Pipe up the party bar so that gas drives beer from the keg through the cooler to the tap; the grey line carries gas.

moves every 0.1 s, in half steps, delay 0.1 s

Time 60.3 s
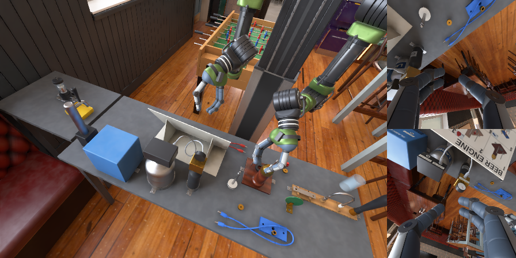C550 R518609361478583449594531510026t500478646i512521646m488521646e563623455 L571633319461583459544478413026t500522646i512479646m488479646e651623403

B514542480
B511534484
B507524488
B504513493
hold
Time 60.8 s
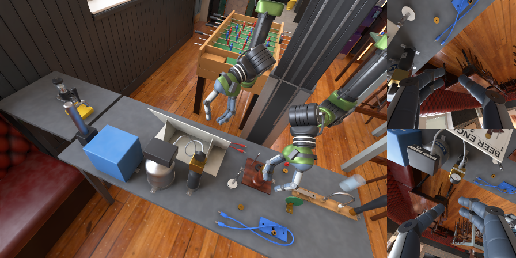C550 R525609352475584451595531504026t500478646i512521646m488521646e574623446 L575634307459583462538478410026t500522646i512479646m488479646e659623388

hold
hold
hold
hold
hold
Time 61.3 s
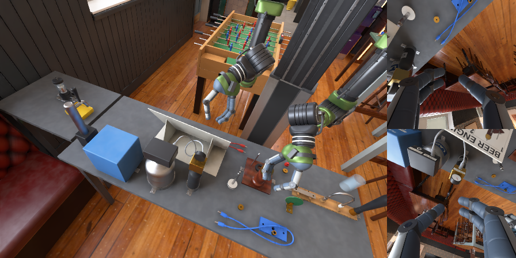C550 R524609354475583451595531504026t500478646i512521646m488521646e574623445 L574633308459583462538477410026t500522646i512479646m488479646e658623388

hold
hold
hold
hold
hold
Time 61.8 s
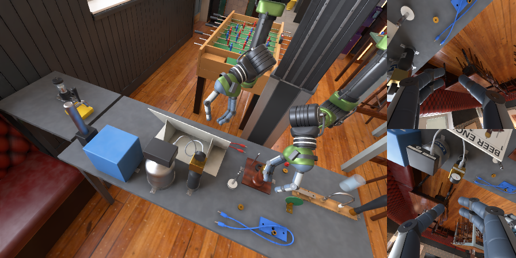C550 R524609353475583451595531504026t500478646i512521646m488521646e574623445 L575633307459583462538477410026t500522646i512479646m488479646e659623388

hold
hold
R503504501e499506498 L503504501e499506498
R501516502e499518498 L501516502e499518498
R502534503e500534500 L501534502e500534500
